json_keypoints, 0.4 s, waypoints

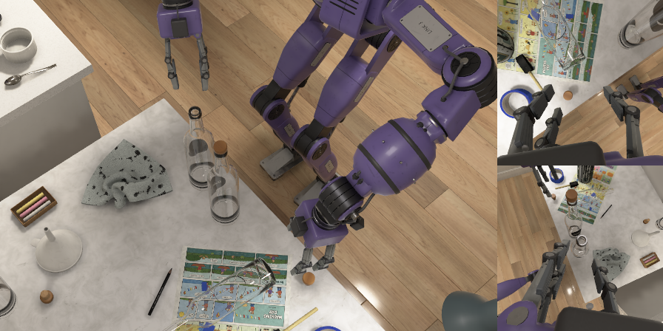R 508 81 350, 24 44 -87, 83 -55 -5, 52. L 518 481 138, 19 -18 -97, -39 -91 10, 92. Camera 999 894 1526, -33 -40 -86, -77 64 -1
{"right": {"points": [479.5, 28.5, 453.7, 477.7, 101.2, 351.6, 537.8, 61.6, 347.9]}, "left": {"points": [495.6, 502.4, 254.0, 496.0, 429.3, 143.5, 540.1, 531.7, 132.8]}}

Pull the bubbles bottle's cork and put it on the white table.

{"right": {"points": [534.7, 183.9, 492.1, 519.3, 224.3, 374.5, 571.3, 174.5, 372.6]}, "left": {"points": [462.8, 487.4, 301.8, 458.6, 383.9, 212.1, 546.0, 481.4, 193.1]}}
